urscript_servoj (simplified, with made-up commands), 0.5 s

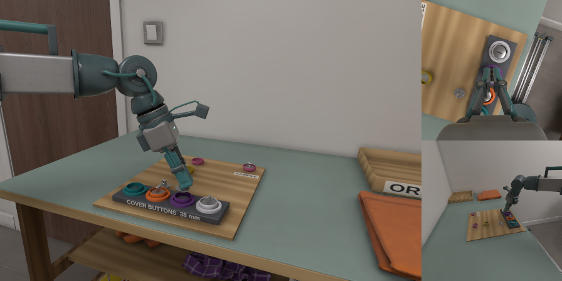R joints -48 88 68 80 -13 -66 31, 547 483 76, 40 14 -91, 34 -94 0, 5. Torso joints 597. Camera 768 -1 320, -31 91 -28, 94 33 3
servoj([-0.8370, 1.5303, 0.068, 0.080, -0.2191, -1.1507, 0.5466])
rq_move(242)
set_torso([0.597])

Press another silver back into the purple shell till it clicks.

servoj([-0.8380, 1.4943, 0.068, 0.080, -0.2228, -1.1157, 0.5557])
rq_move(255)
